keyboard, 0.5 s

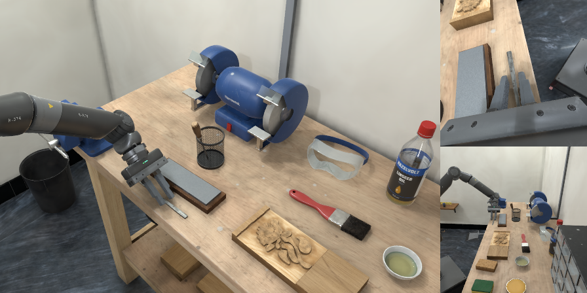R -144 825 747, 56 65 -51, -68 0 -74, 20. Camera 847, 0 66 76, 100 0 0

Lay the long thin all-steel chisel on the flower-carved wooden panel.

> f6
